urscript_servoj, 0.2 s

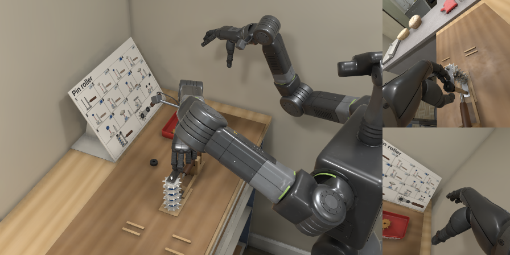R joints 67 13 -17 100 14 -102 19, 598 -184 331, 38 0 -92, 92 0 38, 96, tips 15 -12 123, 21 106 124, 4 106 125, -13 107 122, -28 104 102. L joints 118 13 -127 79 118 -105 171, 471 173 155, 0 0 -100, 50 -86 0, 33, tips 15 -22 125, 23 -70 125, 6 -70 125, -10 -40 66, -21 -39 59. Torso joints 317. Base. Camera -148 914 1100, 47 -61 -64, -78 -62 1
servoj([1.1737, 0.2274, -0.2988, 1.7477, 0.2511, -1.7793, 0.3296]) # right
rq_move(0) # right
set_thumb([0.015, -0.012, 0.123]) # right
set_index([0.021, 0.106, 0.124]) # right
set_middle([0.004, 0.106, 0.125]) # right
set_ring([-0.013, 0.107, 0.122]) # right
set_little([-0.028, 0.104, 0.102]) # right
servoj([2.0615, 0.2336, -2.2243, 1.3748, 2.0512, -1.8311, 2.9770]) # left
rq_move(167) # left
set_thumb([0.015, -0.022, 0.125]) # left
set_index([0.023, -0.070, 0.125]) # left
set_middle([0.006, -0.070, 0.125]) # left
set_ring([-0.010, -0.040, 0.066]) # left
set_little([-0.021, -0.039, 0.059]) # left
set_torso([0.317])
set_base([0.000, 0.000, 0.0000])

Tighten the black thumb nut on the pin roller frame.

servoj([1.1737, 0.2274, -0.2985, 1.7489, 0.2515, -1.7803, 0.3297]) # right
servoj([2.0730, 0.2116, -2.2706, 1.3331, 2.1264, -1.8223, 3.0152]) # left
set_thumb([0.015, -0.021, 0.125]) # left
set_base([0.000, 0.000, -0.0002])
